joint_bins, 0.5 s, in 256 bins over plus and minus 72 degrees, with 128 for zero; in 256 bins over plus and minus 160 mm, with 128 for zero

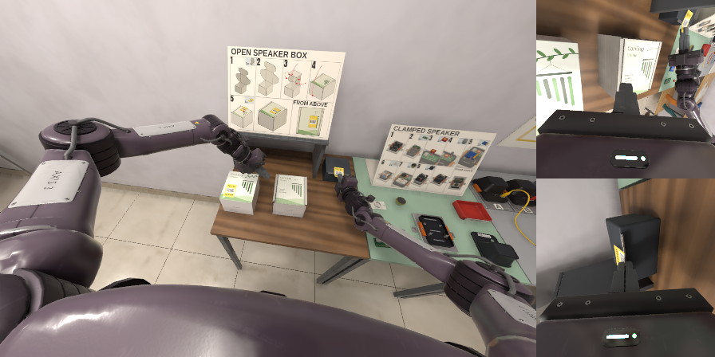R joints 38 36 -76 62 22 -12 -18, 704 -235 82, 93 12 -34, -35 3 -94, 0. L joints 85 38 -107 77 -42 27 -41, 577 95 181, 3 -61 -79, 5 -79 62, 0. Torso joints 862. Base. Head 10 52. Camera 132 12 745, 60 10 -79, 17 -99 0

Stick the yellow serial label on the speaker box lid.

127 142 125 158 135 116 121 0 128 128 128 128 128 128 128 1 127 128 128 128 128 128
